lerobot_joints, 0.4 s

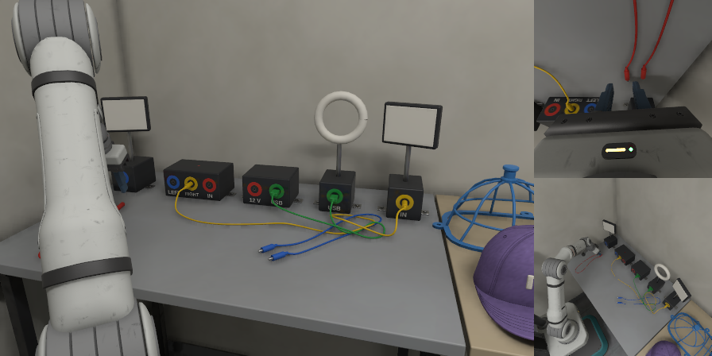R joints -46 28 91 -18 41 42, 540 430 71, 39 11 -91, -27 96 0, 34. Torso joints 318. Base. Camera -197 -316 417, 87 38 -32, 40 -92 -2
{"j1.pos": -45.9, "j2.pos": 28.3, "j3.pos": 90.7, "j4.pos": -17.9, "j5.pos": 41.4, "j6.pos": 41.9, "grip.pos": 31, "t1.pos": 317.7, "forward.pos": 0.0, "left.pos": 0.0, "turn_left.pos": 0.0}

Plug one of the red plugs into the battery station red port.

{"j1.pos": -46.1, "j2.pos": 31.2, "j3.pos": 89.4, "j4.pos": -18.4, "j5.pos": 39.8, "j6.pos": 42.4, "grip.pos": 31, "t1.pos": 317.7, "forward.pos": 0.0, "left.pos": 0.0, "turn_left.pos": 0.0}
